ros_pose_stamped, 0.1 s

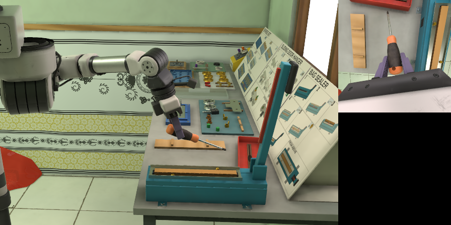R 633 125 945, 32 -5 -95, -3 -100 4, 33. Base. Camera 311 -921 1423, 25 90 -36, 96 -27 1
pose: {position: {x: 0.6328, y: 0.1247, z: 0.9452}, orientation: {x: 0.987, y: -0.013, z: 0.162, w: 0.021}}
gripper: {position: 0.0329}
base: {forward: 0.0000, left: 0.0000, turn_left: 0.000}

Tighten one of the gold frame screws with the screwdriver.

pose: {position: {x: 0.6371, y: 0.1186, z: 0.9838}, orientation: {x: 0.993, y: 0.112, z: 0.032, w: 0.010}}
gripper: {position: 0.0236}
